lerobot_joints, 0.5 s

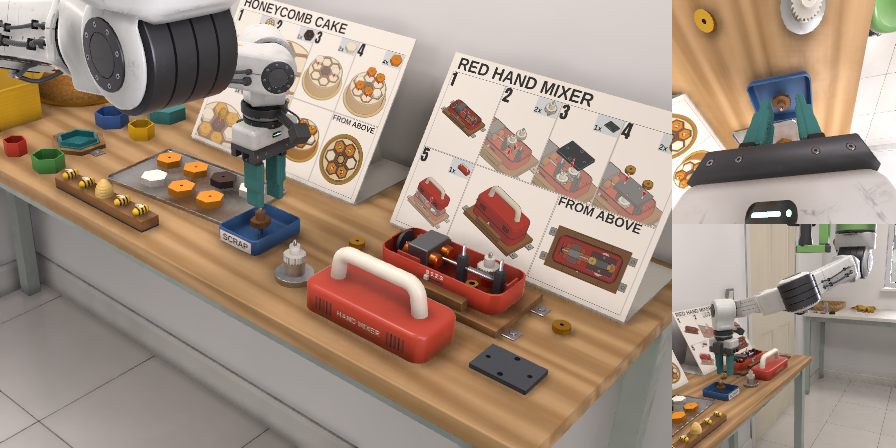R joints -85 79 109 115 108 78 55, 719 265 88, 0 0 -100, -100 -2 0, 32. Torso joints 532. Base. Camera -162 -635 722, 67 57 -48, 66 -75 3
{"j1.pos": -85.0, "j2.pos": 79.3, "j3.pos": 108.8, "j4.pos": 114.9, "j5.pos": 108.0, "j6.pos": 77.7, "j7.pos": 55.4, "grip.pos": 34, "t1.pos": 531.9, "forward.pos": 0.0, "left.pos": 0.0, "turn_left.pos": 0.0}

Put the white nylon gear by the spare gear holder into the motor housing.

{"j1.pos": -85.0, "j2.pos": 78.8, "j3.pos": 111.6, "j4.pos": 131.4, "j5.pos": 112.8, "j6.pos": 81.7, "j7.pos": 38.7, "grip.pos": 34, "t1.pos": 532.0, "forward.pos": 0.0, "left.pos": 0.0, "turn_left.pos": 0.0}
